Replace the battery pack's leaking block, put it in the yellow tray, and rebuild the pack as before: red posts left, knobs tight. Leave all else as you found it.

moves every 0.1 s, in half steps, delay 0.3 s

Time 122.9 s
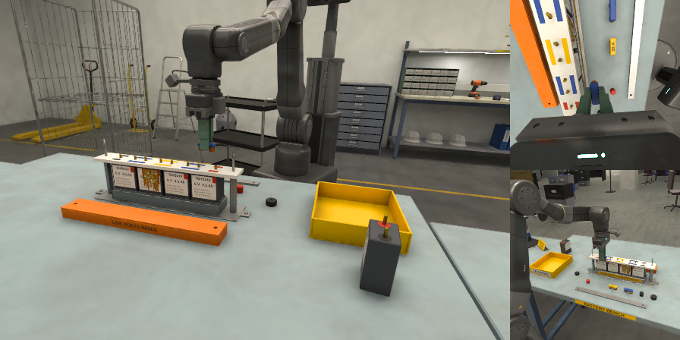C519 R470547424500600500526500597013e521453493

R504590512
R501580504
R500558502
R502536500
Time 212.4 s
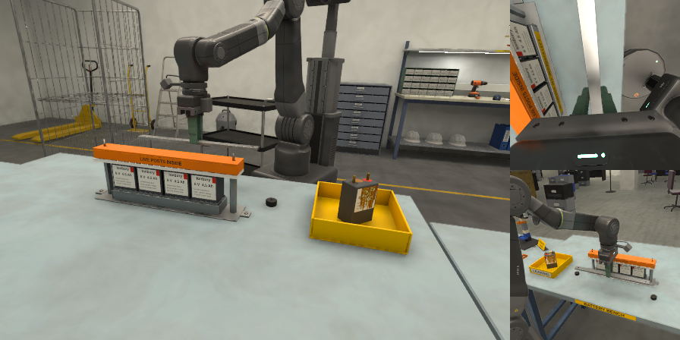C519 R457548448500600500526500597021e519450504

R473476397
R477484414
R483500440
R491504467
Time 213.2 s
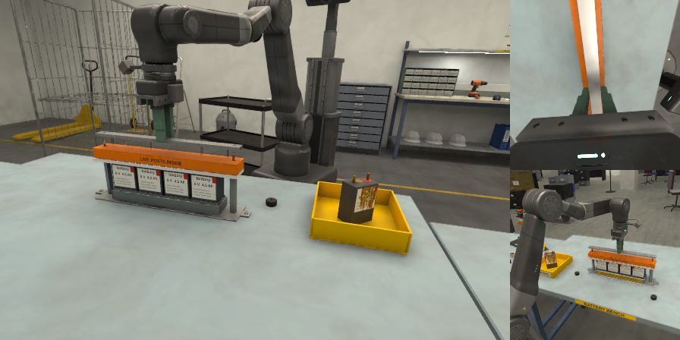C519 R447540412500600501526499597021e508462480

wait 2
R500502502
R500506502
R500508502
R500508502
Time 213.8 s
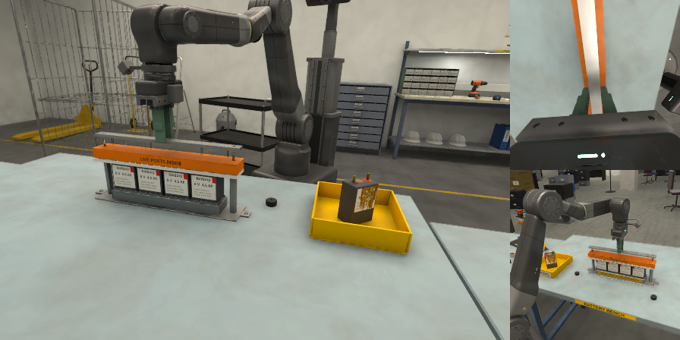C519 R447540412500600500526500597021e508462479

R502510502
R502510502
R500510502
R500508502
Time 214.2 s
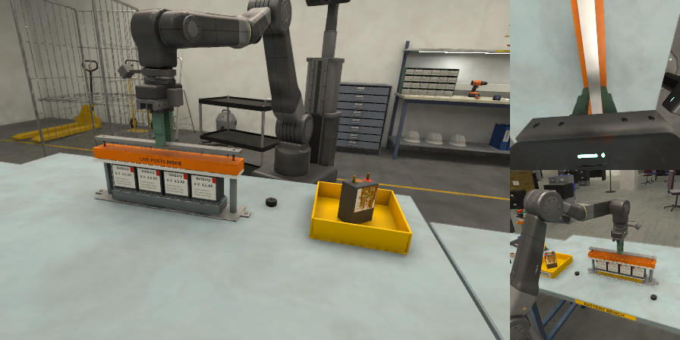C519 R447542412500600500526500597021e507463479

R500508502
R502508502
R502508502
hold
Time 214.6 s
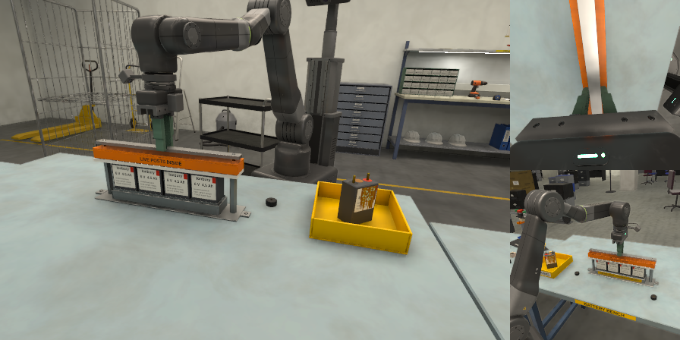C519 R447545412500600500526500597021e507463479

hold
R500500502500500500522
hold
hold
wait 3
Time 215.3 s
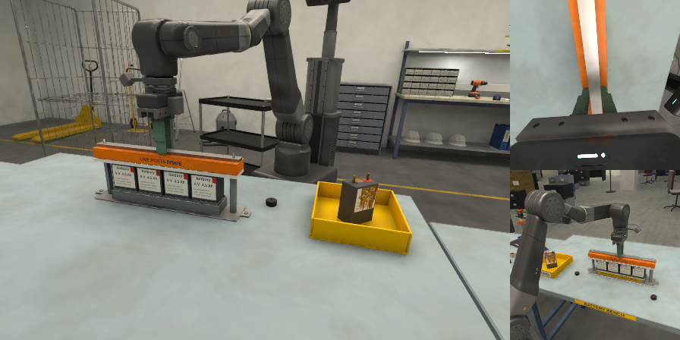C519 R447546412500600500526500597021e507463478

R504490501
R510468502
R531454502
R567462502
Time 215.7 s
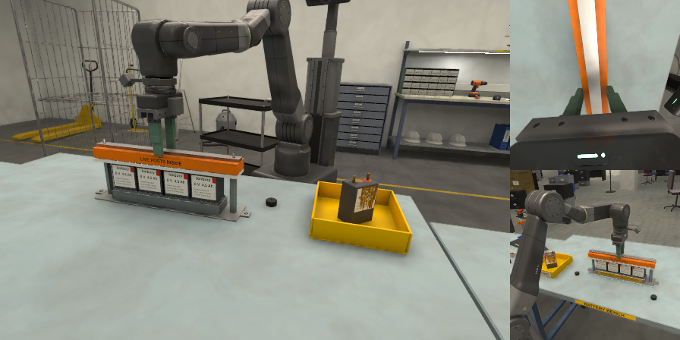C519 R447546412500600500526500597043e507463478

R597478502
R609488502
R610494504
R608496504
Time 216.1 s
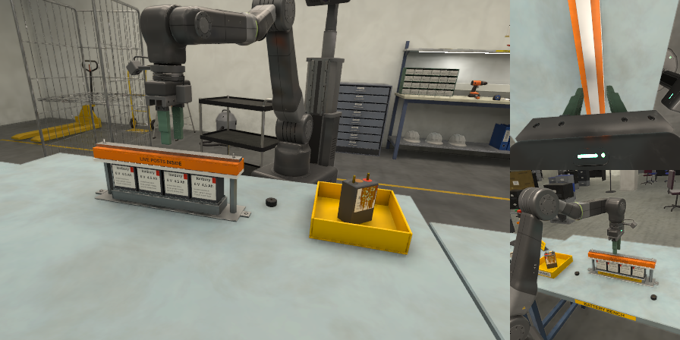C519 R452540412500600500526500597043e512460482

R609496502
R609496502
R606506503
R600526503
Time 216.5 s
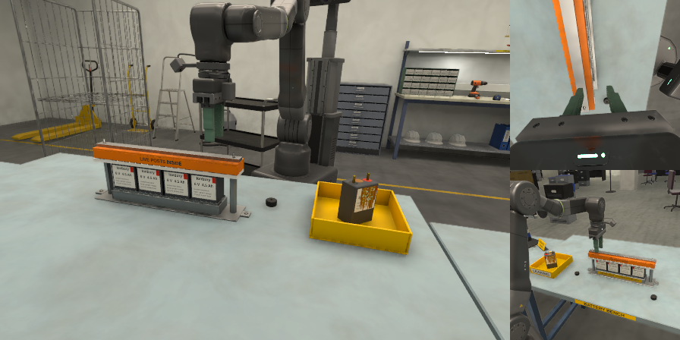C519 R478538412500600500526500597043e524454489

R585550504
R559576503
R533596501
R512606500
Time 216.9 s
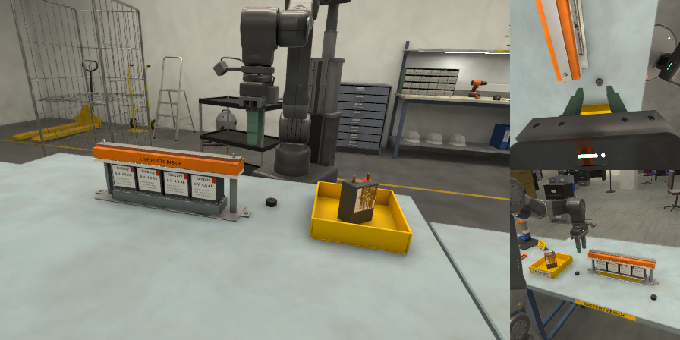C519 R501540413500600500526500597043e532451494

R502598502
R499574504
R499548504
R498520502
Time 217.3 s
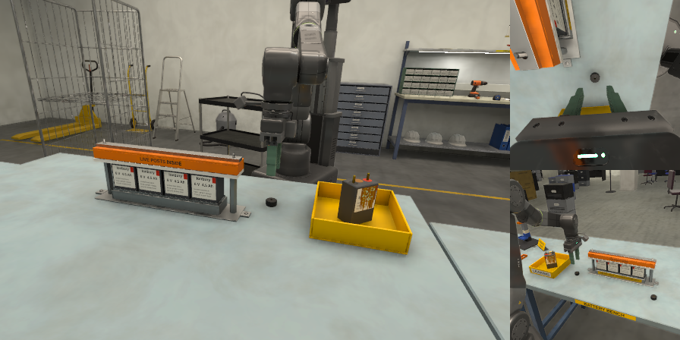C519 R510560413500600501526499597043e534453488

R500504502
R500498502
hold
hold
